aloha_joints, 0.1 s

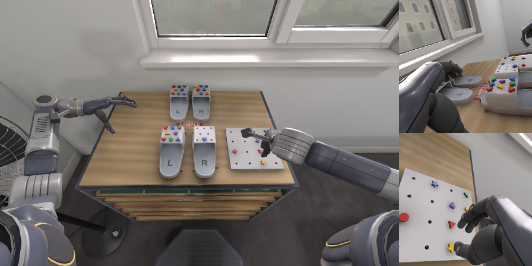R joints 66 74 -101 127 32 -88 86, 421 -242 116, 2 -1 -100, 92 -40 2, 22, tips 15 28 124, 24 65 126, 6 66 125, -10 41 66, -22 39 59. L joints 49 58 -38 43 105 -99 -66, 543 297 157, -8 -65 -76, -52 68 -53, 96, tips 15 23 117, 21 -116 118, 4 -117 119, -12 -117 115, -28 -114 95. Torso joints 542. Base. Head 0 52. Camera 108 0 622, 61 0 -79, 0 -100 0
[0.847, 1.009, -0.665, 0.742, 1.835, -1.733, -1.144, 1.00, 0.015, 0.023, 0.117, 0.021, -0.116, 0.118, 0.004, -0.117, 0.119, -0.012, -0.117, 0.115, -0.028, -0.114, 0.095, 1.155, 1.287, -1.760, 2.209, 0.563, -1.534, 1.497, 0.23, 0.015, 0.028, 0.124, 0.024, 0.065, 0.126, 0.006, 0.066, 0.125, -0.010, 0.041, 0.066, -0.022, 0.039, 0.059, 0.542, 0.000, 0.000, 0.000, -0.003, 0.906]

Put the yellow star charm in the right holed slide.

[0.846, 1.010, -0.665, 0.740, 1.834, -1.733, -1.145, 1.00, 0.015, 0.023, 0.117, 0.021, -0.117, 0.117, 0.004, -0.117, 0.119, -0.012, -0.117, 0.115, -0.028, -0.114, 0.095, 1.173, 1.224, -1.833, 2.175, 0.478, -1.595, 1.614, 0.23, 0.015, 0.028, 0.124, 0.024, 0.064, 0.126, 0.006, 0.066, 0.125, -0.010, 0.041, 0.065, -0.021, 0.039, 0.058, 0.542, 0.000, 0.000, 0.000, -0.003, 0.907]
